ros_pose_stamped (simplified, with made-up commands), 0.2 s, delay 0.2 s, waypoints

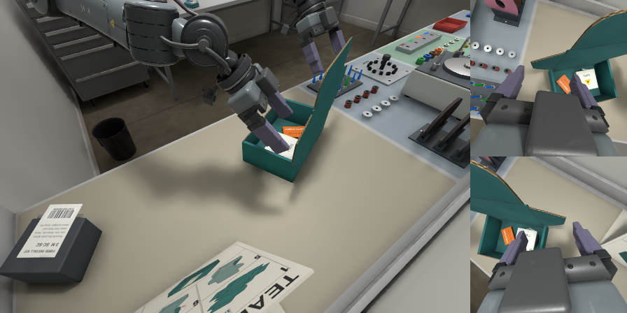R 400 -117 201, 46 44 -77, 69 -73 0, 94. L 282 155 209, 64 4 -77, 6 -100 0, 94. Camera 634 -366 496, -57 33 -75, 55 83 -5
right_pose: {position: {x: 0.3997, y: -0.1172, z: 0.2013}, orientation: {x: -0.874, y: -0.347, z: -0.315, w: 0.126}}
right_gripper: {position: 0.0938}
left_pose: {position: {x: 0.2817, y: 0.1549, z: 0.2089}, orientation: {x: -0.940, y: -0.029, z: -0.339, w: 0.012}}
left_gripper: {position: 0.0937}

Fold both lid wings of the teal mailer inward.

right_pose: {position: {x: 0.4052, y: -0.1089, z: 0.1913}, orientation: {x: -0.874, y: -0.347, z: -0.315, w: 0.126}}
left_pose: {position: {x: 0.2886, y: 0.1563, z: 0.1989}, orientation: {x: -0.941, y: -0.030, z: -0.338, w: 0.012}}
